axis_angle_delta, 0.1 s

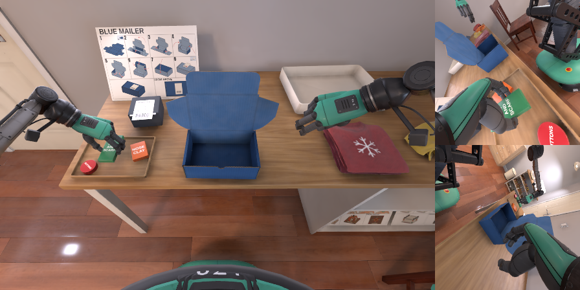R 456 -259 204, 40 6 -91, -14 99 0, 36, tips 15 21 124, 24 72 125, 6 72 125, -10 40 66, -21 39 60. L 490 371 61, 1 1 -100, 4 100 1, 47, tips 15 -15 124, 23 -77 125, 6 -77 125, -10 -40 58, -21 -40 52. Base. Head 0 49. Camera 103 0 585, 61 0 -79, 0 -100 0

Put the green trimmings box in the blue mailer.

right position: 0.0 0.0 0.0; gripper: 3.6; thumb: 0.1 0.0 -0.1; index: 0.0 0.0 0.0; middle: 0.0 0.0 0.0; ring: 0.0 0.0 0.0; little: 0.1 0.0 -0.1
left position: -0.4 -2.7 4.2; rotation: -0.69 0.71 0.14 0.2; gripper: 3.2; thumb: 0.1 -1.2 -0.1; index: -0.1 0.6 -0.1; middle: 0.0 0.5 -0.2; ring: 0.0 -0.1 -0.2; little: 0.0 -0.1 -0.1
base: 0.0 0.0 0.0
head: -0.1 -0.1
